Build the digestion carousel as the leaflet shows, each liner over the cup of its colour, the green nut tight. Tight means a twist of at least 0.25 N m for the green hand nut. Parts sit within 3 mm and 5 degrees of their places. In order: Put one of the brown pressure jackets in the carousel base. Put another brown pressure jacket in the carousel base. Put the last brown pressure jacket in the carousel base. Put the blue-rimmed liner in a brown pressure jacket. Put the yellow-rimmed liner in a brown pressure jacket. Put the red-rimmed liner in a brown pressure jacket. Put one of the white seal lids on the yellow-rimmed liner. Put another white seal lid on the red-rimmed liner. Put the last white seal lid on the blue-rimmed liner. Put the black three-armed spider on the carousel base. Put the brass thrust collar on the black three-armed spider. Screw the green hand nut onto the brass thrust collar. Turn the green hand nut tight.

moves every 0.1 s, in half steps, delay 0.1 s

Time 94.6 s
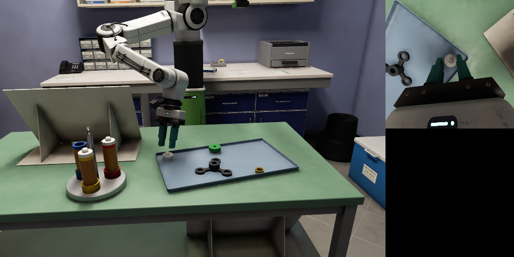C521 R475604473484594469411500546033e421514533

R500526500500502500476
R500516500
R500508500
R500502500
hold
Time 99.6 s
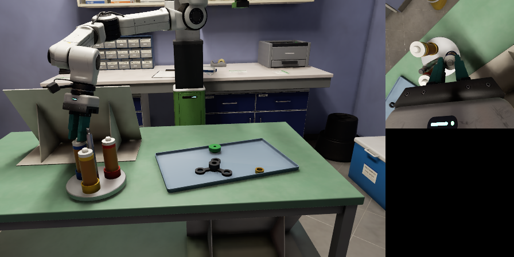C521 R413580439485594470411500546026e417504537

R504450502500498500531
R512434503500496500500
R529434507500492500500
R558454512500486500500
R585482517502480499500
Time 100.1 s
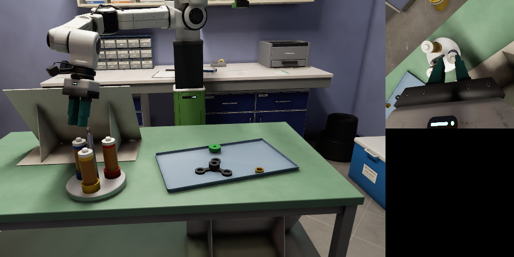C521 R416567440485594469410500543032e416497539

R601504517502476499500
R607518519500474500500
R612526518500474500500
R611528516500474500500
R609530515500474500500
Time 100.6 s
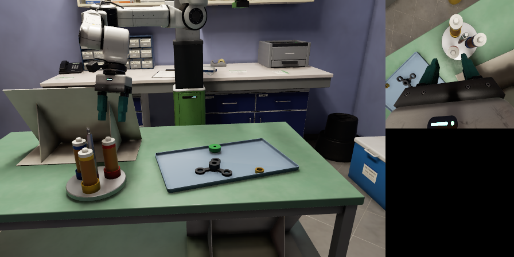C521 R445569444493594467402500520054e417496537

R609532515502474499500
R609534515502472499500
R609536515500472500500
R609538515500474500500
R608538513500474500500
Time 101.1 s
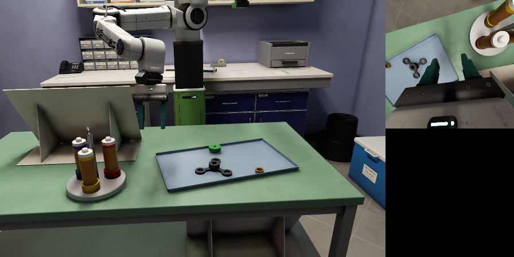C521 R471577448500594466400500498054e421499530

R605540513499474498500
R604544512500474497500
R603546510500474500500
R600550510500474500500
R594556509500478500500
